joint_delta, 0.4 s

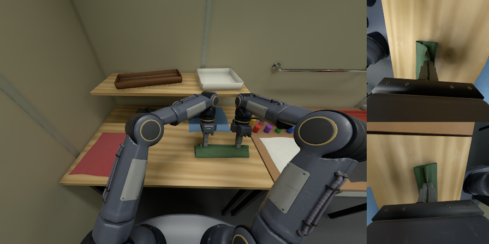R joints 0 28 -1 82 -19 92 -85, 435 -276 48, -36 0 -93, -93 0 36, 2. L joints -31 61 16 51 -14 99 -42, 445 -113 49, -36 0 -93, 93 0 -36, 2. Torso joints 309. Base. Head 0 42. Camera 57 -1 549, 74 0 -67, 0 -100 0

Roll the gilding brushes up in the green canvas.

R501509499492501505499502 L503508500491502507496501 B500500500 E500500
